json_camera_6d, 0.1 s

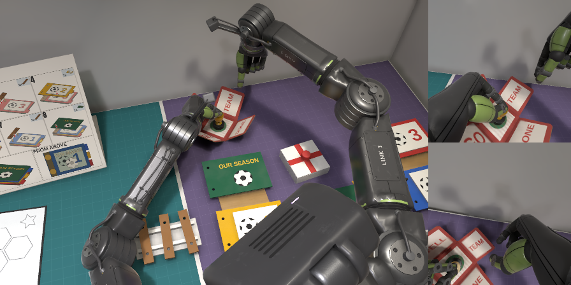R 74 -171 1101, -12 82 56, 17 -54 82, 12, tips 15 28 124, 15 66 125, 6 44 74, -10 40 66, -21 39 60. L 8 -82 1101, 65 11 75, 48 70 -52, 0, tips 18 -43 124, 17 -51 125, 7 -45 63, -10 -43 56, -22 -42 51. Base. Camera 885, 0 -61 -80
{"right": {"position": [0.074, -0.171, 1.101], "rotation": [-0.978, -0.195, 0.068, 0.166, -0.544, 0.823], "gripper": 0.012, "thumb": [0.015, 0.028, 0.124], "index": [0.015, 0.066, 0.125], "middle": [0.006, 0.044, 0.074], "ring": [-0.010, 0.040, 0.066], "little": [-0.021, 0.039, 0.060]}, "left": {"position": [0.008, -0.082, 1.101], "rotation": [0.583, -0.702, -0.408, 0.483, 0.704, -0.521], "gripper": 0.000, "thumb": [0.018, -0.043, 0.124], "index": [0.017, -0.051, 0.125], "middle": [0.007, -0.045, 0.063], "ring": [-0.010, -0.043, 0.056], "little": [-0.022, -0.042, 0.051]}, "base": [0.000, 0.000, 0.000]}

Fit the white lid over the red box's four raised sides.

{"right": {"position": [0.074, -0.171, 1.103], "rotation": [-0.978, -0.195, 0.070, 0.167, -0.544, 0.822], "gripper": 0.012, "thumb": [0.016, 0.028, 0.124], "index": [0.015, 0.066, 0.125], "middle": [0.006, 0.044, 0.074], "ring": [-0.010, 0.040, 0.066], "little": [-0.022, 0.039, 0.059]}, "left": {"position": [0.007, -0.075, 1.110], "rotation": [0.589, -0.708, -0.389, 0.486, 0.696, -0.530], "gripper": 0.000, "thumb": [0.019, -0.072, 0.109], "index": [0.023, -0.022, 0.109], "middle": [0.007, -0.045, 0.063], "ring": [-0.010, -0.042, 0.057], "little": [-0.022, -0.042, 0.052]}, "base": [0.000, 0.000, 0.000]}
